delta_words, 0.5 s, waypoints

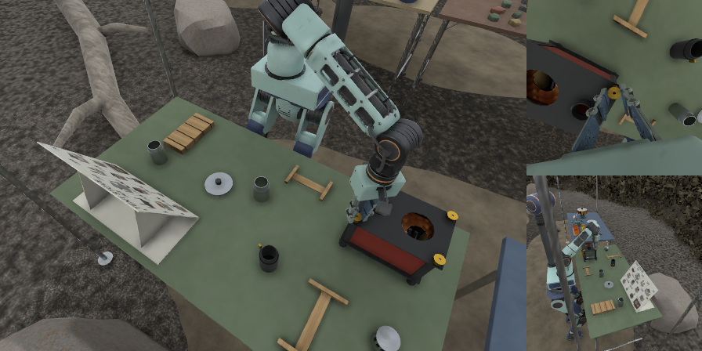R 253 679 381, -1 100 0, -99 -1 -16, 25. Base. Camera 866, 0 80 60, 100 0 0

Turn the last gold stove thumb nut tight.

R right 0 cw 59 close 11 B500499500
